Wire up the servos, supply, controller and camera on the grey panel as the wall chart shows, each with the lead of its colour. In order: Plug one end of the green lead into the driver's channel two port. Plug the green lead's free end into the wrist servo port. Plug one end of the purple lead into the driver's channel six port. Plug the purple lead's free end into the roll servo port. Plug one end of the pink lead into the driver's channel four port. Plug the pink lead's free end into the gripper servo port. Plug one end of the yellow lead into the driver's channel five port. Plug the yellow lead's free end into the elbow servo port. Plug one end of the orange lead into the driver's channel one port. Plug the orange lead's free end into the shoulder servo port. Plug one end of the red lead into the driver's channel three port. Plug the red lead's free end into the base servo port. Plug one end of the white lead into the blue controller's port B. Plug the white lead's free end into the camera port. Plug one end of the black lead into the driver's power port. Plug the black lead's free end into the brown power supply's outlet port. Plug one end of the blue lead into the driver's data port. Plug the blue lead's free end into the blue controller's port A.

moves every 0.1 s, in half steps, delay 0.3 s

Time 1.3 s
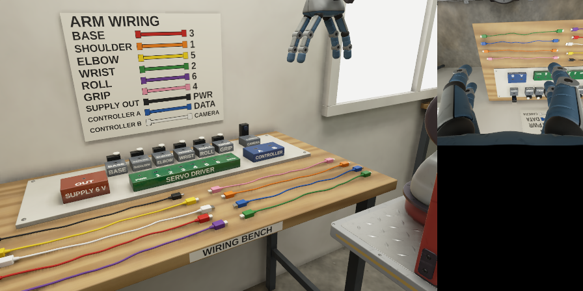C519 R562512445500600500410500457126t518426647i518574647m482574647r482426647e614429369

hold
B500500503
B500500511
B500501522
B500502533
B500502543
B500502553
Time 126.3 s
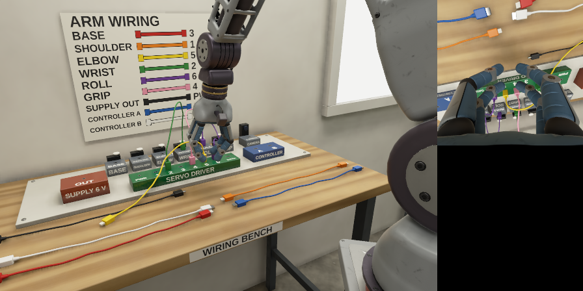C519 R490568429487599508404489473019t518482647i518517647m482518647r482483647e538441366

R444492474464518503500t500497500i500503500m500503500r500497500
R442492473464520503500
R441496474465520501500
R441498474465518501500
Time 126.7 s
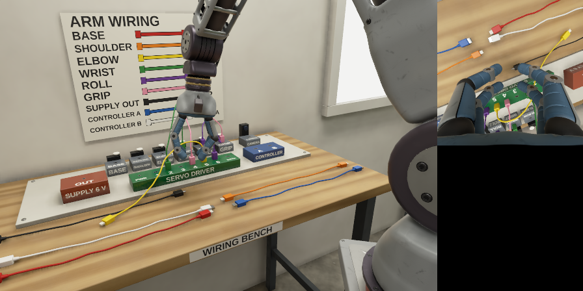C519 R480565422486598486402484490026t518479647i518521647m482521647r482479647e533444370

R438498475466518504500
R438498475466520504500
R440502476465520501500
R440506476465520501500
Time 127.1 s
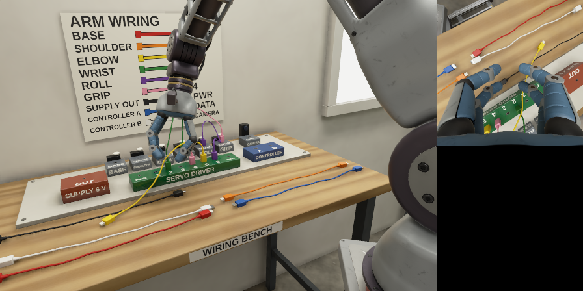C519 R467564416481592465402483508029t518477647i518523647m482523647r482477647e527450376

R440510476466520504500
R443512475466520504500
R445518476467518502500
R447524476467518502500
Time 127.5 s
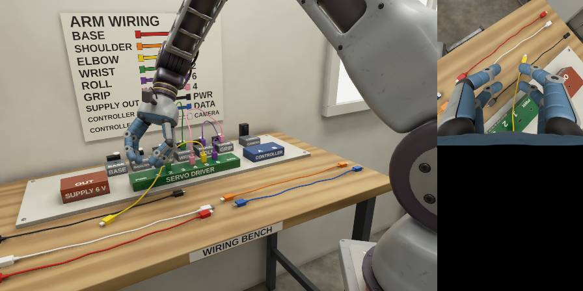C519 R454564410474581447404486526029t518477647i518523647m482523647r482477647e520457382

R452530476467518502500
R459534475470518502500
R469538478474516502500
R477536483480512503500
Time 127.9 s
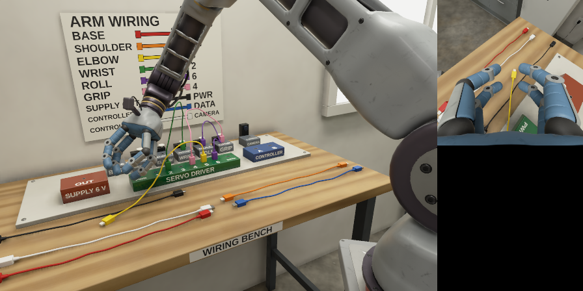C519 R443568404465566434409493541029t518477647i518523647m482523647r482477647e513466388

R486530488486508501500
R491522491490506501500
R497512496
hold
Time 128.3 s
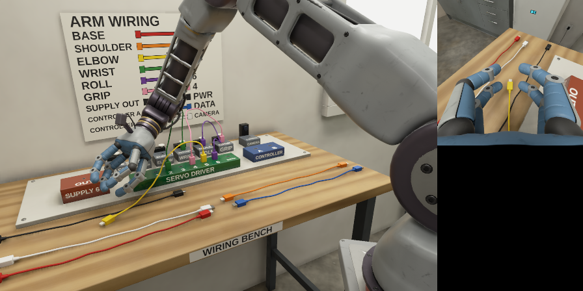C519 R436575400457553427414500551029t518477647i518523647m482523647r482477647e508475393

hold
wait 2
R500508496502502501500t500502500i500498500m500498500r500502500
R500516491502506501500t500505499i500494499m500495499r500505499
R499524490502506501500t500501500i500499500m500499500r500501500
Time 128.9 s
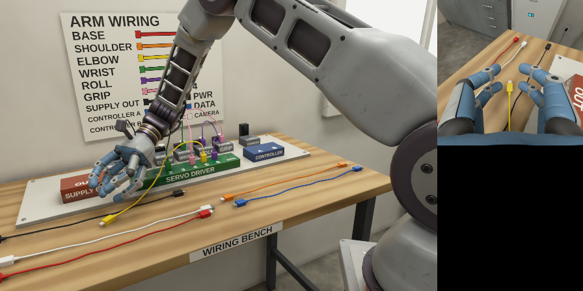C519 R436577399455551426415501552029t518477647i518523647m482523647r482477647e507478394

R499528493502506501500
R498532495m500501500
R499530497i500501500
R500530500
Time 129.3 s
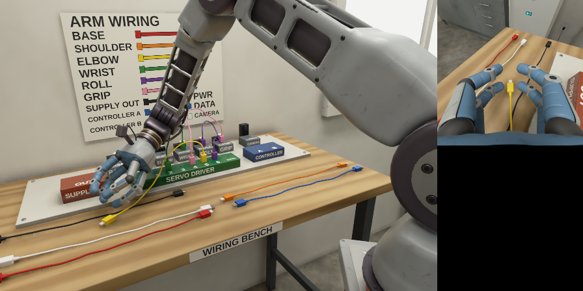C519 R435581398453551428416500555024t518480647i518520646m482520646r482480646e507478394

R500524500
R500518500
R500512500
hold
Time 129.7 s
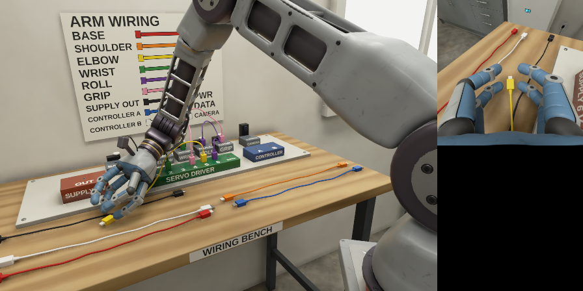C519 R435587397452551429417499556026t518479647i518521647m482521646r482479646e505481395

hold
Rt500502500i500499500m500499500r500501500
Rt500506500i500495500m500496500r500505500
hold
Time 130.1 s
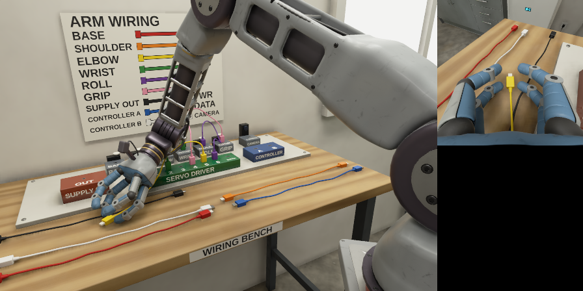C519 R435589397452552429417499556026t518479647i518521646m482521646r482479647e505483396

Rt500506500i500495500m500496500r500505500
Rt500506500i500495500m500496500r500505500
Rt500506500i500495500m500496500r500505500
Rt500506500i500495500m500496500r500505500
Rt500506500i500495500m500501500r500500499
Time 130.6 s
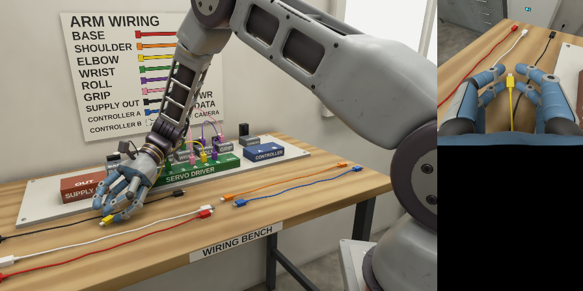C519 R435589397452552429417499556014t518486647i518516647m482517646r482484647e505483396

Rt500505500i500495500m500501500r500500499
Ri500495500
Ri500495500
Rt500504498i500495498m500494498r500505499
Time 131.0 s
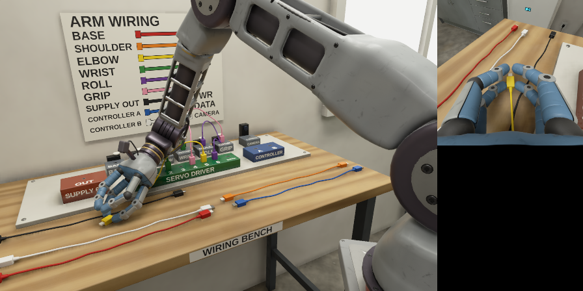C519 R435589397452552429417499556001t518493647i518510647m482516647r482486647e505483396

Rt500514493i500482490m500481492r500518492
Rt500523485i500469479m500467482r500532482
Rt500529480i500461470m500460473r500540473
hold
R500498500m500461474
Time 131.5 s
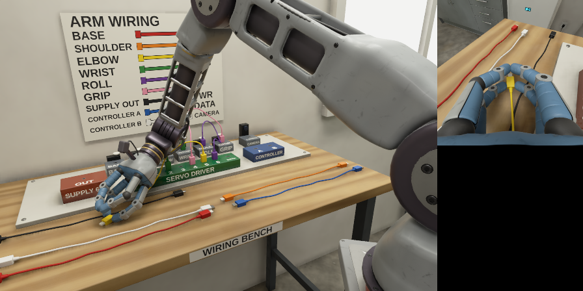C519 R435589397452552429417499556000t518496647i518507647m482515646r482487646e505483396

R503484504505496498500i500462471
R508468507511492497500m500461475
R510450510517490498500
R513438514523486499500
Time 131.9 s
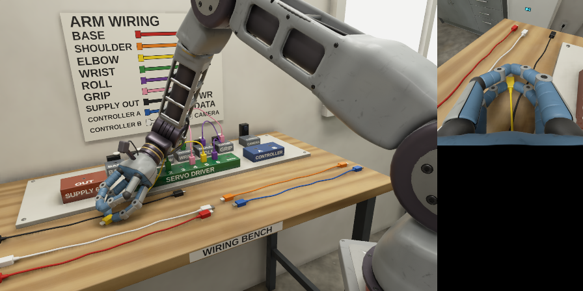C519 R435589397452552429417499556000t518497646i518506646m482513645r482488645e505483396

R515426518528482499500
R516422520533482498500
R515422522533480498500
R515424522533480498500
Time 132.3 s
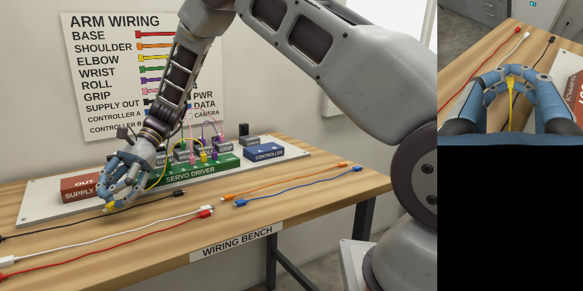C519 R437580400457560432413494550000t518497646i518506646m482513645r482488645e508474391

R516428525533480498500
R515428522536480497500
R515432522536480497500
R515434522533480498500
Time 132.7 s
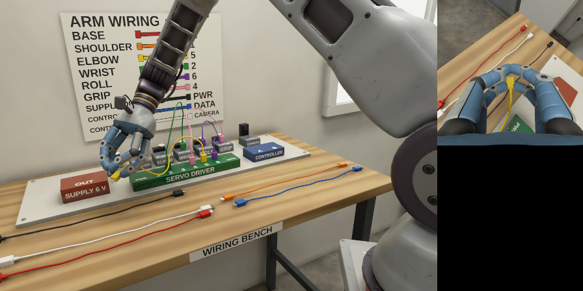C519 R441565404467575443407486535000t518497646i518506646m482513645r482488645e513462383

R515436527533480498500
R514440528534480496500
R513442530534478496500
R511446534533478498500
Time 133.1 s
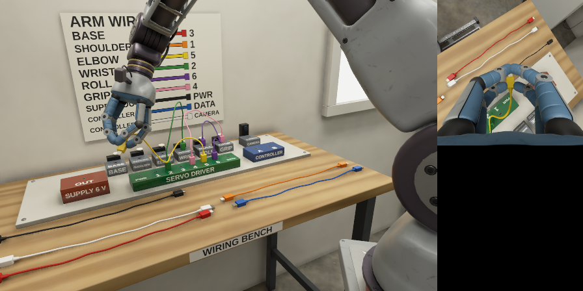C519 R445550410475588459403480517000t518497646i518506646m482513645r482488645e519452374

R511450538535480499500
R511454542535480499500
R507462550535480499500
R505470557536480497500
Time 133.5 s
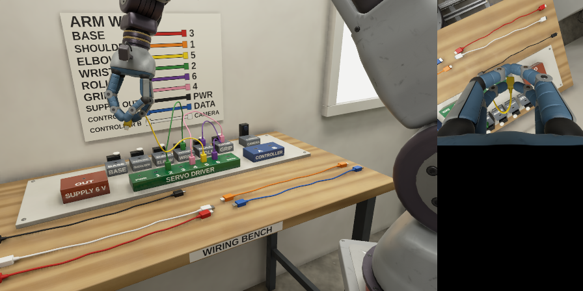C519 R447538417482596478402481497000t518497646i518506646m482513645r482488645e523447367

R501484569534480496500
R498496579533480498500
R491506591535482499500
R485510599533482498500
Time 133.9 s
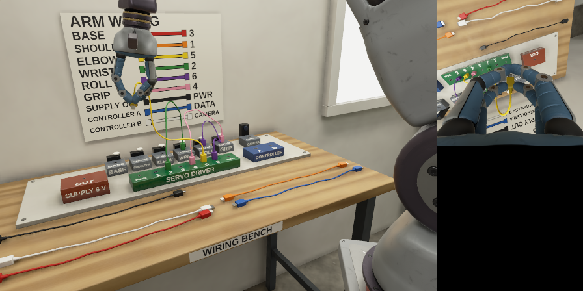C519 R449530428484599501404485478000t518497646i518506646m482513645r482488645e526444364

R474518605526486498500
R470528600519490499500
R471556582513494501500
R475584557
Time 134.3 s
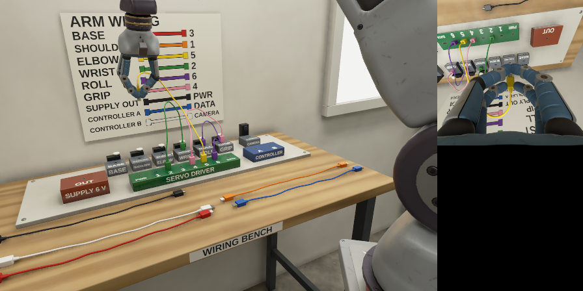C519 R448530447485596522408494462000t518497646i518506646m482513645r482488645e523447368

R485606535
R493612517502500501500
R499614506
R503612504
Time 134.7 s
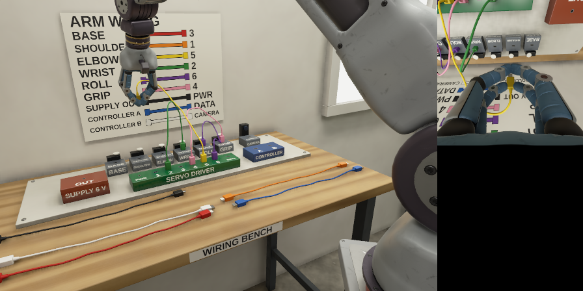C519 R442541464484594530410498457000t518497646i518506646m482513645r482488645e515457378

R514604508
R529588514
R544554520
R551520523
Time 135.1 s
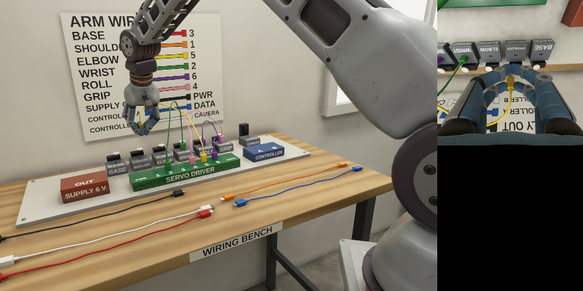C519 R441564466484594530410498457000t518497646i518506646m482513645r482488645e510465384

R543500521
R529498514
R514498508
hold
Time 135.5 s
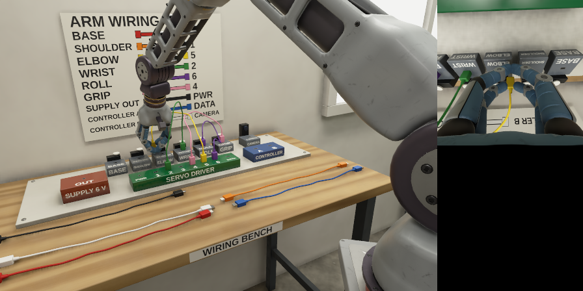C519 R449576470483594530410498457000t518497646i518506646m482513645r482488645e512468389

hold
hold
hold
R501502498
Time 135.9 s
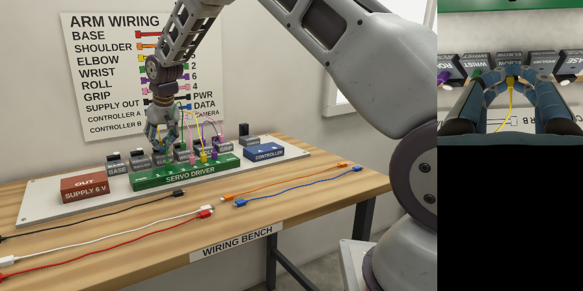C519 R453576472483594530410498457000t518497646i518506646m482513645r482488645e514467390

R501504498
R501506498
R500510500
R500512500
R500512500
R500512500
